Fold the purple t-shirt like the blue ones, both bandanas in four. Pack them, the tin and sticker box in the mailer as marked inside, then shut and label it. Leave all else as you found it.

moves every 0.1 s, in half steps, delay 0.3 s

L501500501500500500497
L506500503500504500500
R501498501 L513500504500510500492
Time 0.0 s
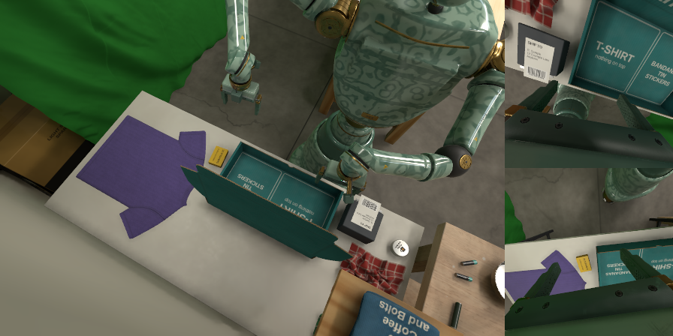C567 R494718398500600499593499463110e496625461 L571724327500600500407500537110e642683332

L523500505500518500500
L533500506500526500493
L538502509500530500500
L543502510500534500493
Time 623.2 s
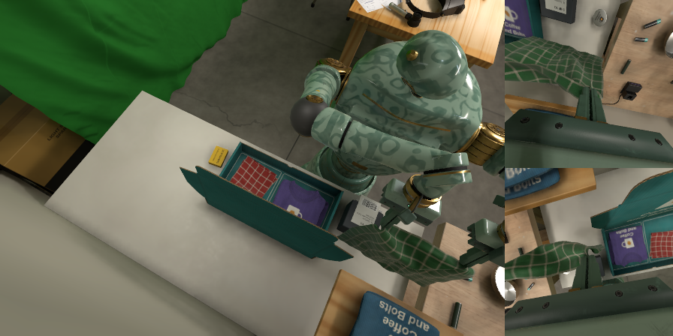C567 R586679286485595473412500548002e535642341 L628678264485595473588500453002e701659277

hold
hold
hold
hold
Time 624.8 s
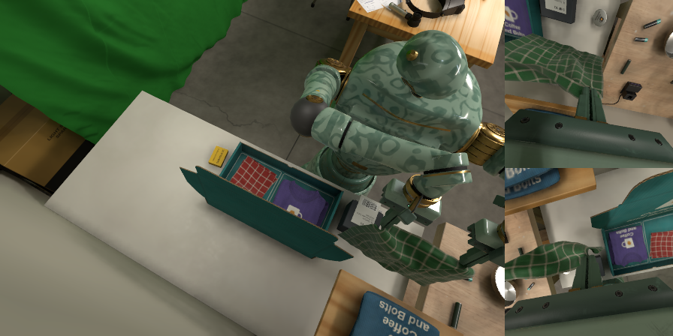C567 R586679286485595473412500548002e535642341 L628678264485595473588500453002e701659277

hold
R497498509 L497498509
R493496519 L493496519
R488494533500498500500 L489496531
R483492541 L487496540
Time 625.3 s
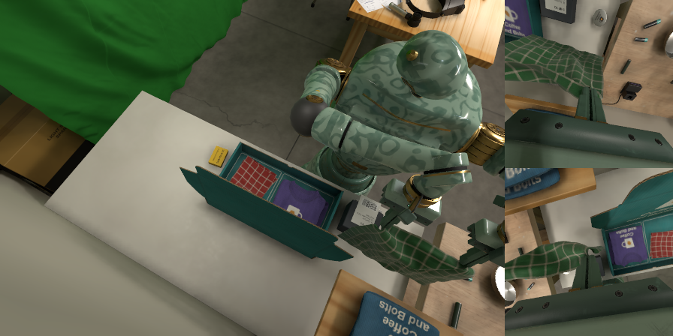C567 R586679287485595473412500548002e535642341 L628678264485595473588500453002e701659277

R480492547 L484494546
R480494550 L483496547
R479494549 L481496546
R477496547 L481496546500500500500
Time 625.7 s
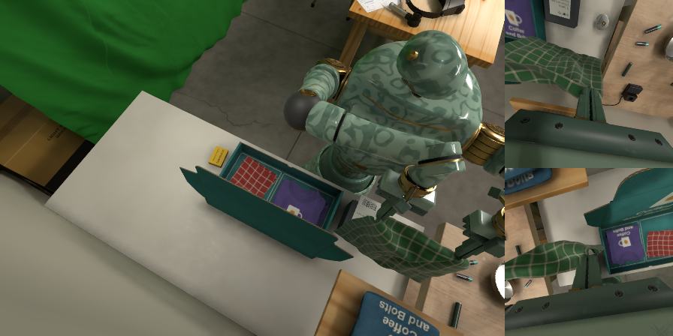C567 R584678292486595472412500547002e530640344 L626677270485595473588500453002e699656278

R477498547 L481498546
R477498547 L480500547
R477498547 L478498546
R477498547 L478498546
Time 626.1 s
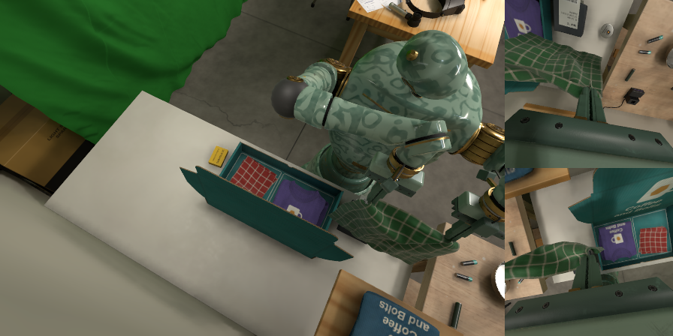C567 R579677303486595472412500547002e523638351 L622677280485595473588500453002e696651278

R476498546 L478498546
R474500547 L476500546
R474500547 L476500546
R474498547 L477500544
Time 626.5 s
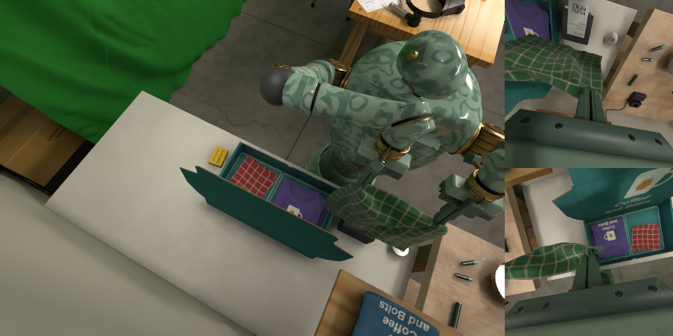C567 R573677314485595473412500547002e515636361 L617677291486595472588500453002e688644279

R474498544 L477498542
R477500539 L478498540
R482500530 L481498532
R488498522 L488498522
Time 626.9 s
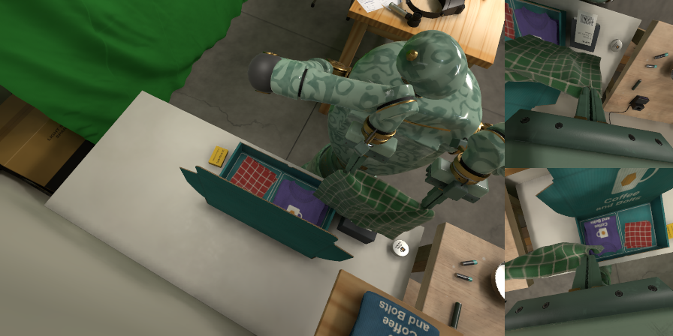C567 R568677323486595472412500547002e510636368 L612677299486595472588500453002e682640280

R495498511 L496500510
hold
hold
hold
